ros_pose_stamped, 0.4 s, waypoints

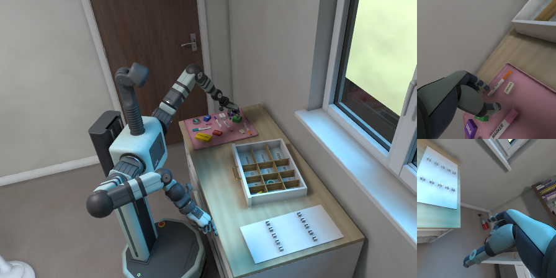R 440 -331 992, 1 0 -100, 97 -25 1, 61, tips 13 -11 103, 12 90 104, 5 37 62, -8 34 55. L 362 624 861, 0 0 -100, -89 -47 0, 21, tips 13 -16 105, 13 -63 105, 6 -36 62, -8 -34 55. Base. Camera 742 -1071 2025, -25 76 -60, 96 25 -9
right_pose: {position: {x: 0.4403, y: -0.3310, z: 0.9923}, orientation: {x: 0.790, y: 0.613, z: 0.003, w: 0.002}}
right_gripper: {position: 0.0611}
right_thumb: {thumb_x: 0.0126, thumb_y: -0.0106, thumb_z: 0.1032}
right_index: {index_x: 0.0125, index_y: 0.0895, index_z: 0.1036}
right_middle: {middle_x: 0.0053, middle_y: 0.0367, middle_z: 0.0620}
right_ring: {ring_x: -0.0083, ring_y: 0.0336, ring_z: 0.0554}
left_pose: {position: {x: 0.3621, y: 0.6235, z: 0.8613}, orientation: {x: 0.856, y: -0.517, z: 0.000, w: 0.000}}
left_gripper: {position: 0.0212}
left_thumb: {thumb_x: 0.0128, thumb_y: -0.0159, thumb_z: 0.1046}
left_index: {index_x: 0.0127, index_y: -0.0628, index_z: 0.1054}
left_middle: {middle_x: 0.0055, middle_y: -0.0365, middle_z: 0.0624}
left_ring: {ring_x: -0.0082, ring_y: -0.0336, ring_z: 0.0551}
base: {forward: 0.0000, left: 0.0000, turn_left: 0.000}

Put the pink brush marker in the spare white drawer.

right_pose: {position: {x: 0.4403, y: -0.3310, z: 0.9923}, orientation: {x: 0.790, y: 0.613, z: 0.004, w: 0.001}}
right_gripper: {position: 0.0610}
right_thumb: {thumb_x: 0.0127, thumb_y: -0.0102, thumb_z: 0.1033}
right_middle: {middle_x: 0.0053, middle_y: 0.0367, middle_z: 0.0619}
right_ring: {ring_x: -0.0083, ring_y: 0.0341, ring_z: 0.0550}
left_pose: {position: {x: 0.3051, y: 0.6815, z: 0.8421}, orientation: {x: 0.884, y: -0.468, z: 0.002, w: -0.003}}
left_gripper: {position: 0.0208}
left_thumb: {thumb_x: 0.0127, thumb_y: -0.0159, thumb_z: 0.1046}
left_index: {index_x: 0.0128, index_y: -0.0630, index_z: 0.1054}
left_middle: {middle_x: 0.0055, middle_y: -0.0365, middle_z: 0.0625}
left_ring: {ring_x: -0.0082, ring_y: -0.0338, ring_z: 0.0547}
base: {forward: -0.0001, left: 0.0000, turn_left: 0.000}
